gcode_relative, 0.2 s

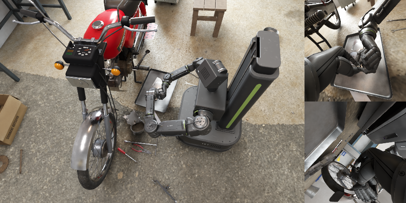R 430 -106 137, 70 72 -4, -72 70 0, 0, tips 15 31 90, 16 45 92, 6 38 54, -8 35 49, -18 35 44. L 430 -111 156, -26 -2 -97, -42 90 9, 0, tips 13 -31 104, 13 -47 105, 5 -37 55, -8 -34 50, -18 -34 44. Base. Camera 175 650 1551, 18 -44 -88, -97 -24 -7

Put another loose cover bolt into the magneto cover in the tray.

T1 G91 G1 X0.0 Y0.0 Z0.0 A0.0 B0.0 C0.0 S2.4
T1 M100 (thumb) 0.3 -1.5 0.1
T1 M100 (index) 0.0 1.3 0.2
T2 M100 (middle) 0.1 -1.1 -0.7
